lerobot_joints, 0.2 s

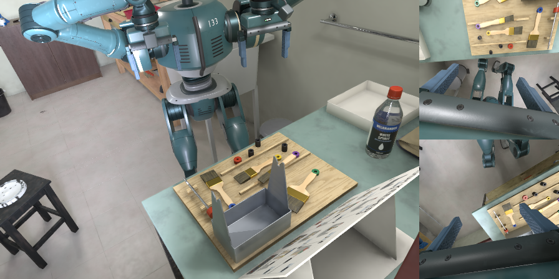R joints 136 46 -98 119 -50 97 -107, 315 -159 1110, 0 0 -100, 0 100 0, 110. L joints 129 36 -99 101 -57 98 -115, 396 132 1112, 0 0 -100, 0 -100 0, 110. Torso joints 331. Base. Camera 1114 -166 1433, -79 12 -61, 24 96 -13
{"right_j1.pos": 135.6, "right_j2.pos": 46.0, "right_j3.pos": -97.9, "right_j4.pos": 118.7, "right_j5.pos": -50.4, "right_j6.pos": 97.1, "right_j7.pos": -107.1, "right_grip.pos": 100, "left_j1.pos": 128.9, "left_j2.pos": 35.8, "left_j3.pos": -99.1, "left_j4.pos": 101.4, "left_j5.pos": -56.5, "left_j6.pos": 97.6, "left_j7.pos": -114.5, "left_grip.pos": 100, "t1.pos": 331.3, "forward.pos": 0.0, "left.pos": 0.0, "turn_left.pos": 0.0}

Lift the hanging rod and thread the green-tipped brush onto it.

{"right_j1.pos": 135.6, "right_j2.pos": 46.0, "right_j3.pos": -97.9, "right_j4.pos": 118.6, "right_j5.pos": -50.4, "right_j6.pos": 97.1, "right_j7.pos": -107.1, "right_grip.pos": 100, "left_j1.pos": 128.9, "left_j2.pos": 35.7, "left_j3.pos": -99.1, "left_j4.pos": 101.4, "left_j5.pos": -56.5, "left_j6.pos": 97.6, "left_j7.pos": -114.5, "left_grip.pos": 100, "t1.pos": 331.3, "forward.pos": 17.4, "left.pos": 28.2, "turn_left.pos": -3.0}
